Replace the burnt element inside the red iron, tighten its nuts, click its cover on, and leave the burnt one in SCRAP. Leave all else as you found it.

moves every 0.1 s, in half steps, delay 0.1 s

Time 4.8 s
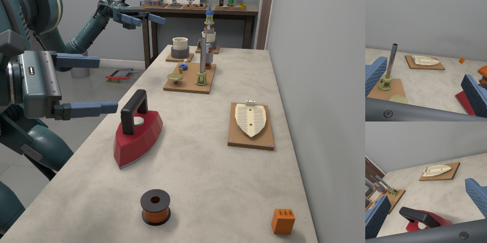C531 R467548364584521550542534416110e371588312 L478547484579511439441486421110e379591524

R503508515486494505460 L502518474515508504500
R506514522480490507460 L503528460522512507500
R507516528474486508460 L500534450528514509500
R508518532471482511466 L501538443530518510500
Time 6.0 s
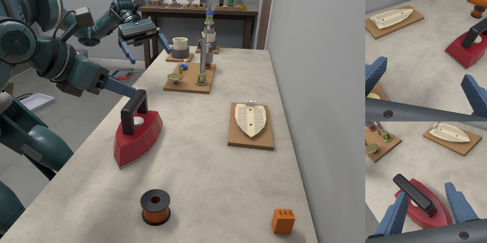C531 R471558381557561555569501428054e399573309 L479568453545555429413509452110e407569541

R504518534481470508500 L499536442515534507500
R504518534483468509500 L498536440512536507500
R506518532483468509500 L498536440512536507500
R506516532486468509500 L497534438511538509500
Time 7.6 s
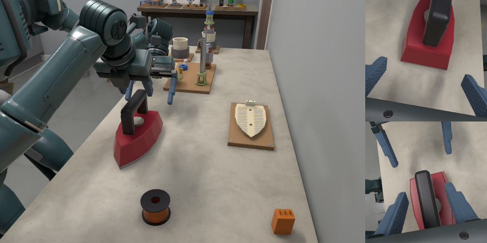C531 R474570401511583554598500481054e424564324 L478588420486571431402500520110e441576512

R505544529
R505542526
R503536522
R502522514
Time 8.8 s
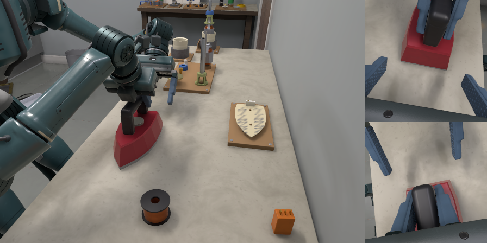C531 R475581408511583555598500482026e423570328 L478588420486571431402500519110e441576512

hold
hold
R500494497503500500500
R499488494506500499500
R499482492508502499500
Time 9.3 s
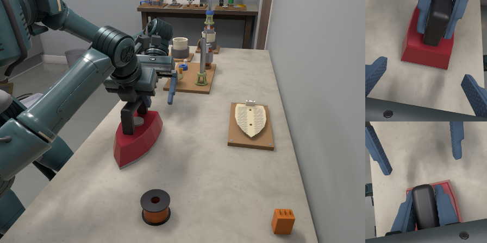C531 R475581408510583555598500482026e423571329 L478588420486571431402500519110e441576512

R499480492510502497500
R499478494510500497500
R499480494508500499500
R500484497507500498500
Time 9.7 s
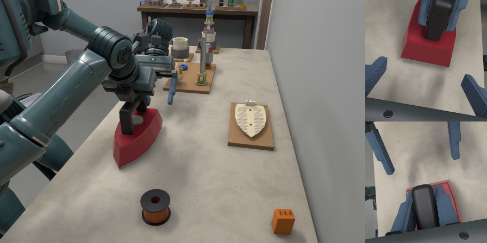C531 R474579406511579560598500481026e421571327 L478588420486571431402500519110e441576512

R498488499
R498486499
hold
hold
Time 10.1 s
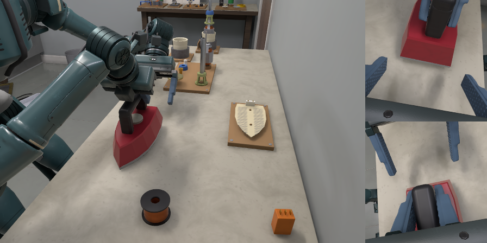C531 R474577406512577562598500482026e420572326 L478588420486571431402500519110e441576512

L498502499
L495512486
L493524472
L493532467
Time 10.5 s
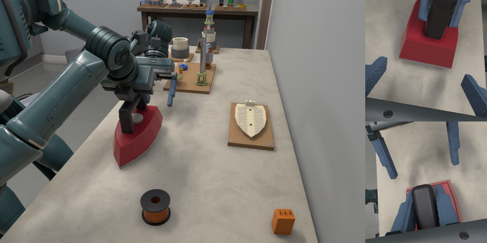C531 R474577406512577562598500482026e420572326 L477589418486571431402500519110e441577511

L494532468e494522475
L495530471500498497500
L493526472
L495516484500500500500
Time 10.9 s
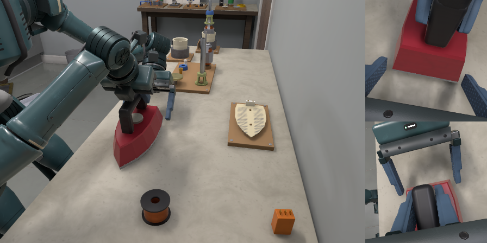C531 R474577406512577562598500482026e420572326 L476596411487571431402500519110e440581506

hold
hold
L500498500500500500460
L500498500500500500460
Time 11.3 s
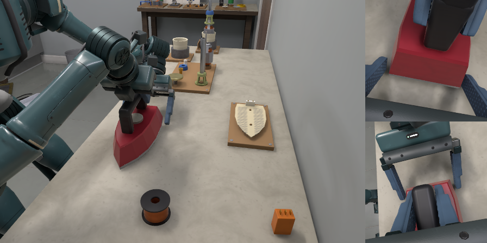C531 R474577406512577562598500482026e420572326 L476598410487571431402500519110e440582505

L499500502500500500460
L499500502498500499460
L499500502500500500490
L499500502500500500490
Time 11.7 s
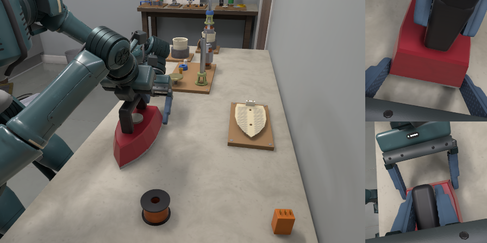C531 R474577406512577562598499482026e420572326 L476598410487570430402500519098e440582505

L498500499500500500490
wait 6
L497500500
hold
hold
hold
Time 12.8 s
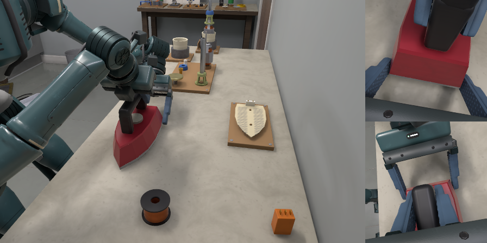C531 R474577406512577562598500482026e420572326 L476598410487571430402500519098e440582505

R500486497
R500480497
R501474496
R498484496 L498492499
R497488498
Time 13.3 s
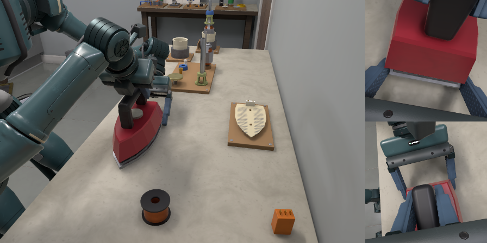C531 R475573406512578562598499482026e421570326 L476599410487571431402500518098e440582505

R497490498
hold
hold
hold
hold
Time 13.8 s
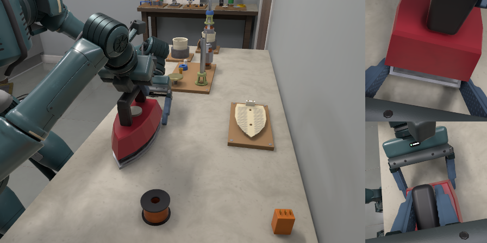C531 R474572405512578562598499482026e422569326 L476598410487571431402500519098e440582505

hold
R497498500
hold
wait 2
R498482499
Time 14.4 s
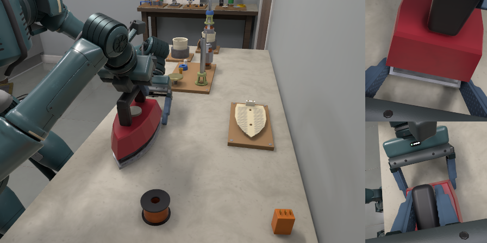C531 R474572405512578562598499482026e422569326 L476598410487571431402500519098e440582505

R500464500
R503452500
R508456499497500500500
R530470490
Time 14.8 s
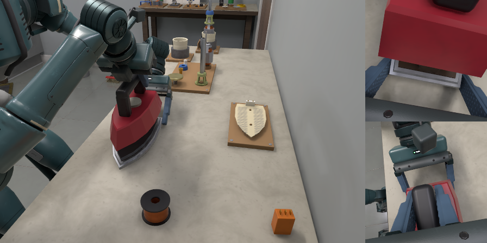C531 R474565405512578561598499482026e424566326 L476598410487571431402500519098e440582505

R555488484497500500500
R580510478496502502500e525482527
R592530475494502501500 L500496500500500500500
R593546473494502501500 L500498500507500498500
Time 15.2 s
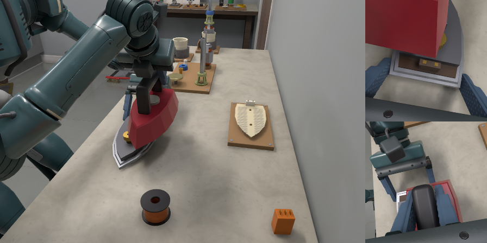C531 R488564402511580559598500481026e429560330 L476598410487571431402500519098e440582505

R591554474493502500500 L500498503515500497500
R578560477493500500500 L499500502524500495500
R563564480494500498500 L500502503530500493500
R537558488496502499500 L500502500533500493500
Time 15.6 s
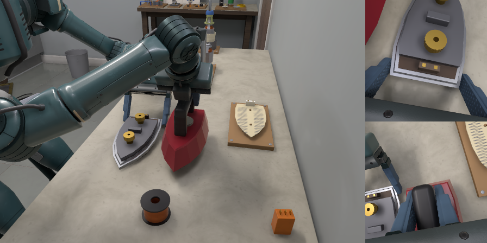C531 R506576397510582556598500482026e434556337 L476599410489581442402500519098e443579503

R516544495 L500502500535500494500
R504524498 L500500500535500494500
L500500503533500493500
L500500503530500493500
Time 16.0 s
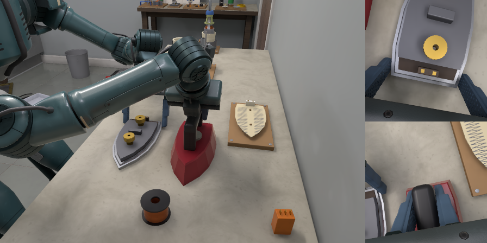C531 R510583396511583555598500481026e435557340 L476600410494594466402500519098e451574495

L502500501526500495500
L502500501515502497500
hold
hold
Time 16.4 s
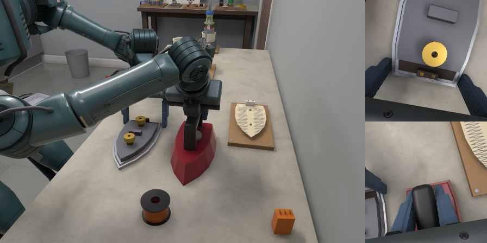C531 R510583396511583555598500481026e435557340 L476601411496598481402500519098e455570488

R498508499500500500519 L500498500500500497512
hold
hold
hold
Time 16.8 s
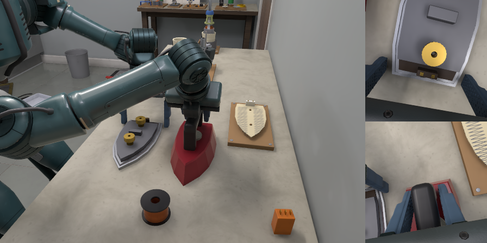C531 R510584396511583555598500481040e435557340 L476600411497598481402501519110e455570488

hold
hold
R500498500 L500498500
R501484496 L500484500e508486503
R499468492 L500470500e516470502
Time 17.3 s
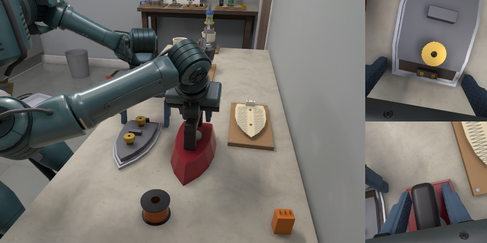C531 R510584396511583555598500481045e435558339 L476600411497598481402501519110e455570489

R497460488 L498468496504500501500e518468496
R497460488 L497474490508500499460e521466483
R500462487 L494484478515500497460e525458464
R499464489 L494492468522500494460e526452447
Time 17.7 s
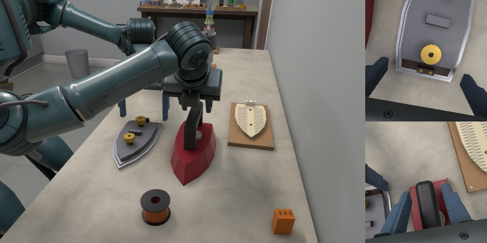C531 R509575393511583555598500481045e436554338 L475594409498599485402501519102e459563487

R498476493 L494496468521500496460e523450444
L495498474518500496462e516458457
Le508476476
hold
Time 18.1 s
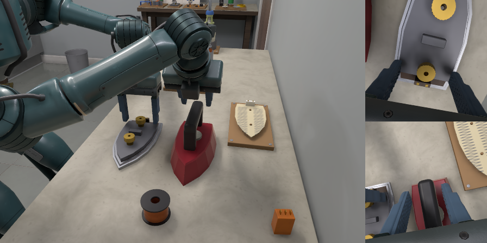C531 R509571392511583555598500481045e436552337 L474593403501600500402501519066e463553477

R502500501 L500500500500500500500
hold
hold
hold
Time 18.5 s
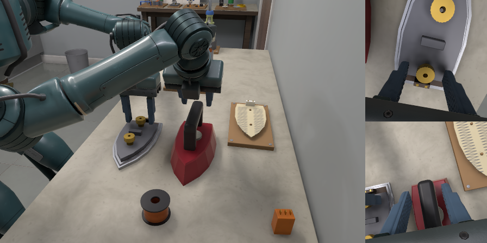C531 R509571392511583555598500481045e436552337 L474593403501600500402501520050e464552476

hold
hold
L502502501
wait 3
R496492479
R491484456 L500500500500500503460e503488502
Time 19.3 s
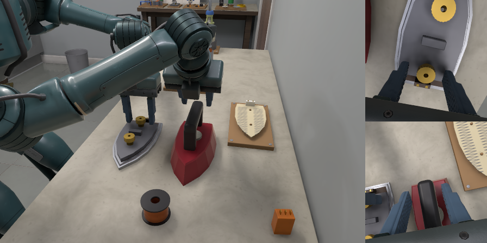C531 R509571392511583555598500481045e436552337 L474593403501600500402501519050e464552476

R487474435 L500500500500500503460
R484472425 L500500500500500500460
R487474432 L500500500500500500461
R490478447
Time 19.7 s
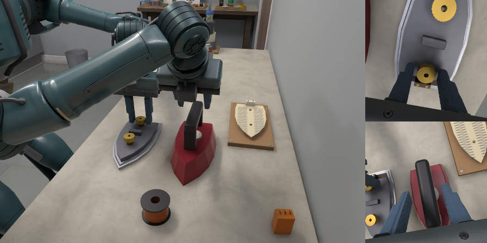C531 R506567380511583555598500481045e433550330 L474593403500600500402500519030e464551476

R495488471
R497498490 L500498500500492500500
L500498500500454500500e505482504
L500498500498420499500
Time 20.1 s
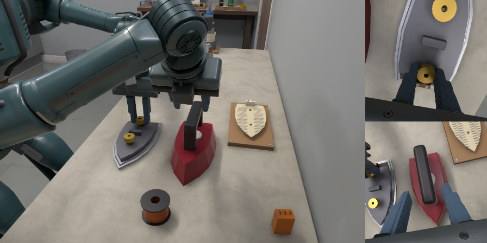C531 R505564372511583555598500481045e432549326 L474593403500600500402500517024e464551476

L500498500498438499500
L501498498500476500500
hold
hold
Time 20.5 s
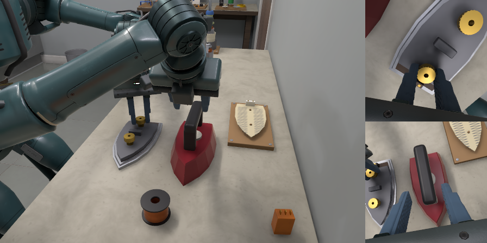C531 R505564372511583555598500481045e432549326 L474593403500600500402500478024e464549476

R489506491496506505497 L500498500498484499500
R476510482493512510500 L500498500498464499500
R465516470489520514500 L500498500498436499500
R455520463487524517500e475518471 L501498498498412499500e502490501
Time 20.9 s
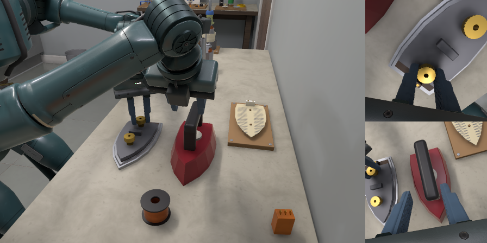C531 R503565371511585552597502476042e430550324 L474593403500600500406500466024e464550476

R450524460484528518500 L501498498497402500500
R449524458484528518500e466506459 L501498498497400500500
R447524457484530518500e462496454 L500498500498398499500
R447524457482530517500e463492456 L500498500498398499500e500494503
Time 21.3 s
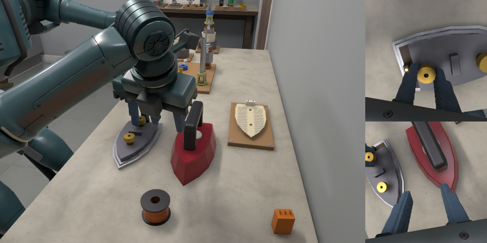C531 R492570362509591540590510457042e424553316 L474593403500600500449500414024e464550476

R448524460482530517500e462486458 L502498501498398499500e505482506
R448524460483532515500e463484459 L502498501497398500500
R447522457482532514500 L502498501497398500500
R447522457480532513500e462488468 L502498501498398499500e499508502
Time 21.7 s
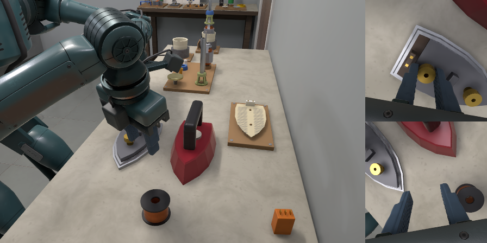C531 R481575353506596526575513436042e415550307 L474593403500600500522500402024e464549476

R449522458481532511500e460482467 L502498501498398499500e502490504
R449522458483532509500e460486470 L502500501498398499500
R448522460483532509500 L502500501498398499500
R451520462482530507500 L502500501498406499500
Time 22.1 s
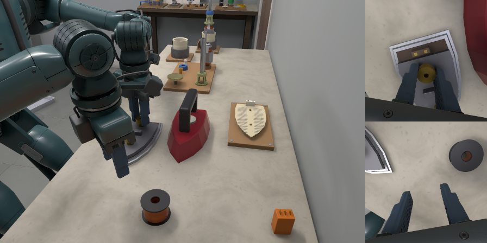C531 R470580344503599512557508418042e406548300 L474593403500600500583501444024e464549476

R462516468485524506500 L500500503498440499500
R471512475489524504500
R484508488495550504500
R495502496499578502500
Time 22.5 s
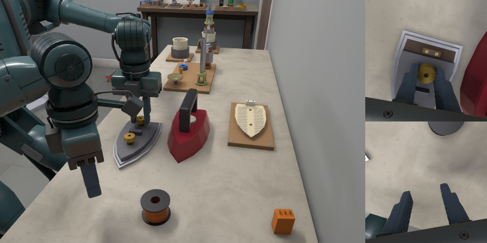C531 R461584337500600501538500408042e400547296 L474593403499600500599501485024e464551476

R500498500500592500500e500488497
R500498500500596500500
R500500500500596500500
R502500501502596501500
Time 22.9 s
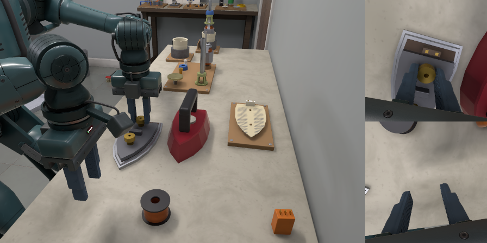C531 R460584336500600500476500403042e399546295 L474593403499600500599501486024e464551476

R502500501502596501500
R499500502499596502500
R497500500499596502500
R500498500500590500500
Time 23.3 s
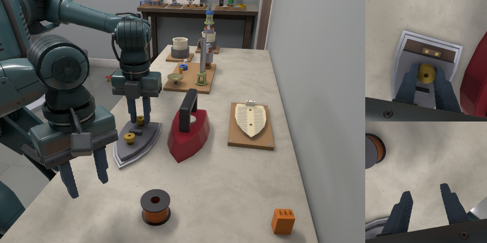C531 R461584336500600500418500442042e400548296 L474593403499600500599501486024e464551476

R500500500500556500500e498498499
R500500500500520500500
R500500500
hold
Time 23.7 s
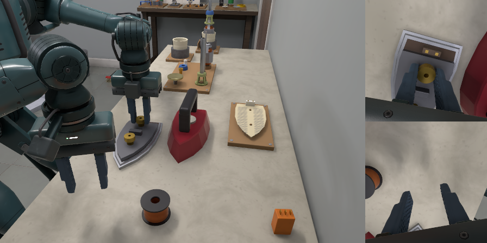C531 R460584336500600500402500481042e399548296 L474593403499600500599501486024e464551476

L502500501500500497510
hold
hold
L498500499500502500500
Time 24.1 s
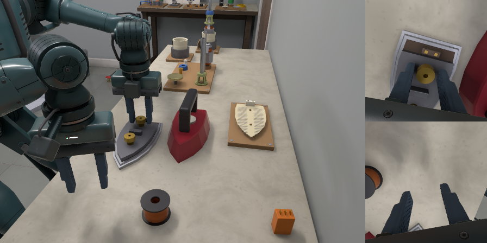C531 R460584336500600500402500481042e399548296 L475593403500600500599500486034e464551476

L498500499500508500500
L500500500500544500500
L500500500502582501500
L500500500503602500500
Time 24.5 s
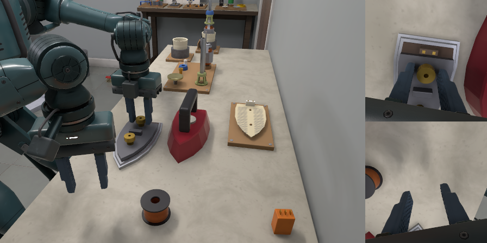C531 R460584336500600500402500481042e399548296 L474593403500600500593500464034e464551476

L500500500503604500500
L500500500500604500500
L500500500500606500500
L497500500503606500500
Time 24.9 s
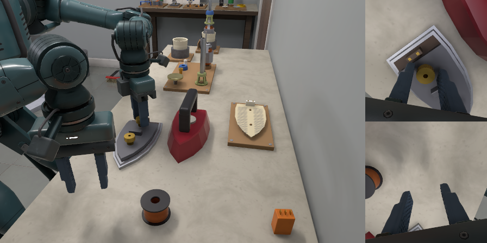C531 R460584336500600500402500481042e399548296 L474593403500600500542500409034e465547477

L500500500503604500500
L500500500502604501500
L500500500502606501500
L500500500500606500500
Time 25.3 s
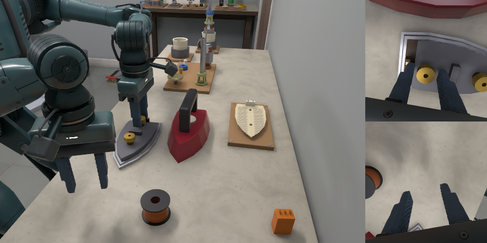C531 R460584336500600500402500481042e399548296 L474593403500600500466500406034e465545477

L500500500500604500500
L499500502503604500500
L500500500503606500500
L501500498500606500500
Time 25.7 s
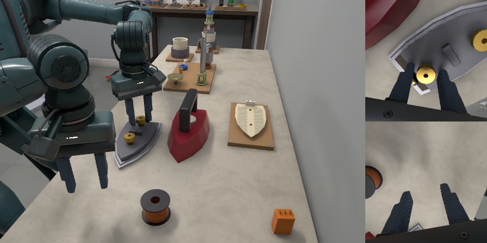C531 R460584336500600500402500481042e399548296 L474593403500600501410500456034e466542477

L500500500500604500500
L499500502502604501500
L500500500502606501500
L501500498502606501500
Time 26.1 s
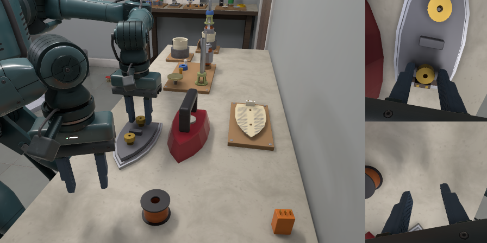C531 R460584336500600500402500481042e399548296 L474593403500600500405500532034e466540477

L500500500501604498500
L499500502501604498500
L499500502502606501500
L500500500502606501500
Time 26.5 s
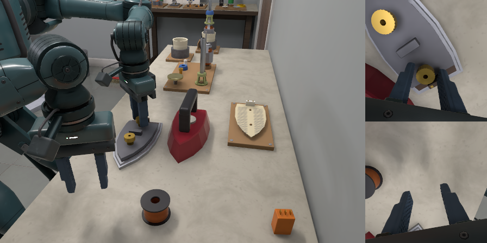C531 R460584336500600500402500481042e399548296 L474593403500600500455500589034e466538477

L501500498500604500500
L500500500501604498500
L502500501503606500500
L500500500503606500500
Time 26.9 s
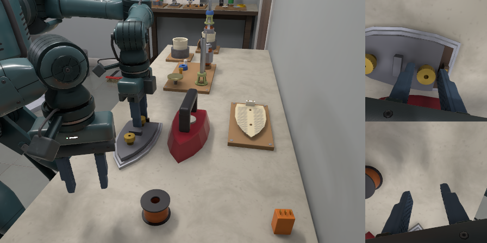C531 R460584336500600500402500481042e399548296 L474593403500600500531500595034e467537477

L500500500502604501500
L500500500502604501500
L500500500502598501500
L500500500500562500500
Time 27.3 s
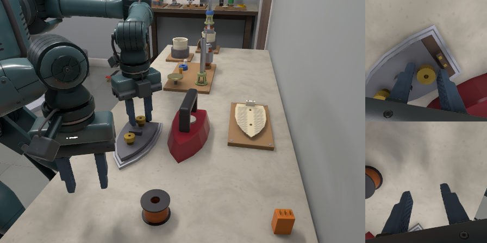C531 R460584336500600500402500481042e399548296 L474593403500600500588500547034e467536477

hold
L500500500500504500500
hold
hold
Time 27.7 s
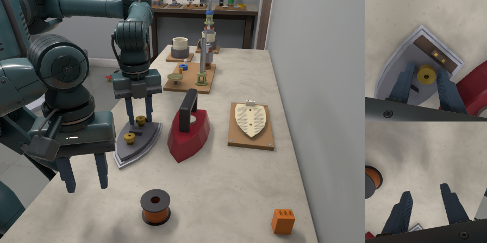C531 R460584336500600500402500481042e399548296 L474593403500600500596500529034e467535477

L500500500501500498466
hold
hold
L500500500
L500500500499496502500
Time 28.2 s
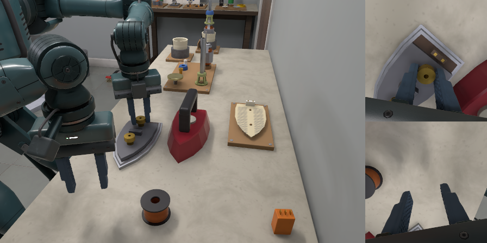C531 R460584336500600500402500481042e399548296 L474593403501600501596499529024e467535477

L500498500499482502500
L500498500500464500500
L500498500498434499500
L500498500498406499500
